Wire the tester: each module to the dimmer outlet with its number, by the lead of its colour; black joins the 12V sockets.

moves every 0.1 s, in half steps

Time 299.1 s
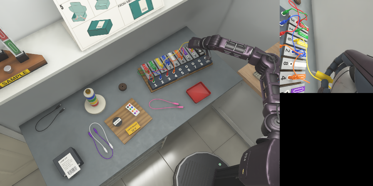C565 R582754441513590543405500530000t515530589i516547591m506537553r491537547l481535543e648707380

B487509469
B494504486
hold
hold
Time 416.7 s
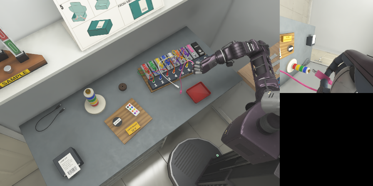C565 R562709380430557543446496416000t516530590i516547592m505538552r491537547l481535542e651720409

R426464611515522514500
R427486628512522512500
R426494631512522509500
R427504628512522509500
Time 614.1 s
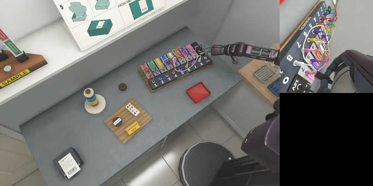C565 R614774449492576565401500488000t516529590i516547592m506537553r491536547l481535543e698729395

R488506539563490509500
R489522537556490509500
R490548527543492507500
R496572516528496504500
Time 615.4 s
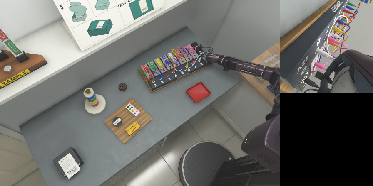C565 R612793459482537591402500480000t516529590i516547592m506537553r491536547l481535543e694754387

hold
hold
R499498498
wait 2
R501506502
R503512505
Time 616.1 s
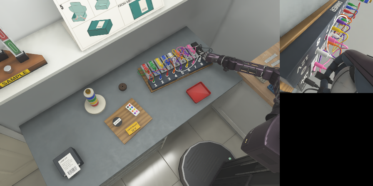C565 R612794459482537591402500480000t516529590i516547592m506537553r491536547l481535543e693754388

R505516504
R503514501
R499510498
R497508499
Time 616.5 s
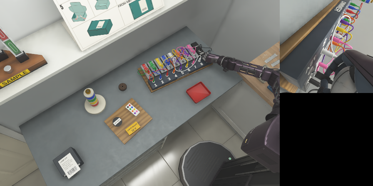C565 R612796460482537591402500480000t516529590i516547592m506537553r491536547l481535543e693757387

R497506499
R499506498
hold
hold
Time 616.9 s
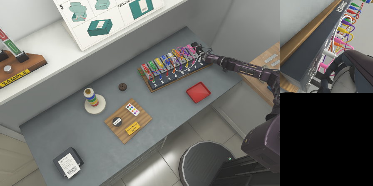C565 R612797460482537591402500480000t515530590i516547592m506537553r491536547l481535543e692757386

R501502497
hold
hold
R502506496
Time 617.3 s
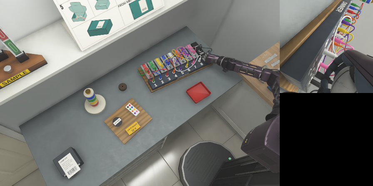C565 R612797460482537591402500480000t515530590i516547592m506537553r491536547l481535543e692757386

R505510493
R506514494
R505516497
R506518499
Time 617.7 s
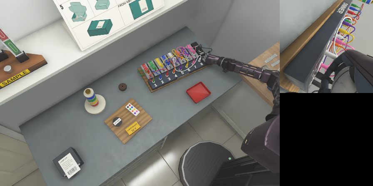C565 R613798460481537591402499480000t515530590i515547592m506537553r491536547l481535543e692759385

R506522499
R507524500
R508524502
Rt504523483i506476481m500501500
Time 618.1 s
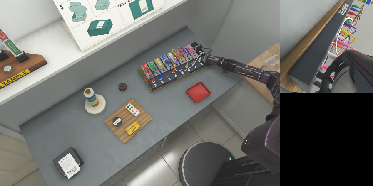C565 R613800459481537591402499480000t514531590i515548592m506537553r491536547l481535543e692760385

hold
R505512501
R503506501t504518489i505480486
R500500500t501506497i501492496
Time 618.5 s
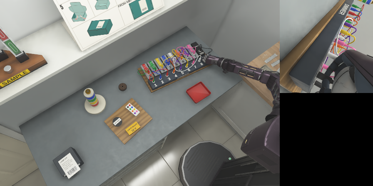C565 R613800459481537591402499480000t513531590i515548592m506538553r491536547l481535543e692760385

R500496500t500499500i500501500
R500494500t500497500i500503500
R500492500t500495500i500504500
R500486500t500491500i499507499m500499504r500500503l500499503
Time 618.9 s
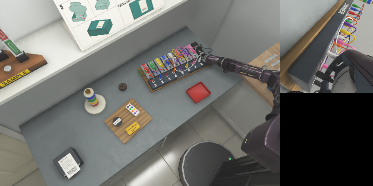C565 R613799459482538591402500481005t514528590i515552593m506538553r491536547l481535543e693759385

R497480499t500494501i499507499m500500505r500499503
R496474498t500497501i499504499m500500505r500498506l501499505
R496472498i500500499m500500505l501500503
R499478498i500498500r500500503l500500502
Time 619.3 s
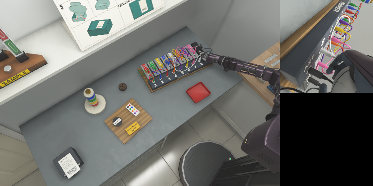C565 R613794460482537591402500480013t514522591i514557591m506537560r492534553l482534548e694756387

Rt501500500m500499503r500500502l500500501
Rr500500502l500500501
hold
Rm500500501l500500501
R501494490
